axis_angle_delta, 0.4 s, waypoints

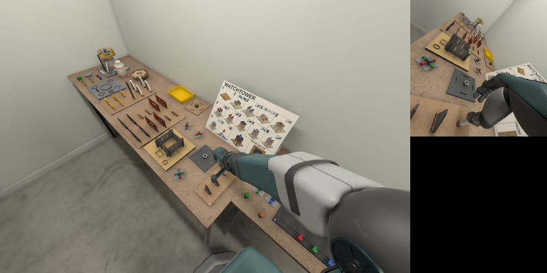R 262 480 104, 8 2 -100, 33 94 5, 32, tips 15 24 124, 24 70 125, 6 71 125. Base. Head 52 50. Camera -13 233 732, 39 51 -77, 79 -61 0

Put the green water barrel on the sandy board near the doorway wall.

position: 0.7 -1.2 0.0; rotation: -0.44 0.34 -0.83 1.8; gripper: 3.2; thumb: 0.0 0.0 0.0; index: 0.0 0.0 0.0; middle: 0.0 0.0 0.0
head: -0.1 0.0
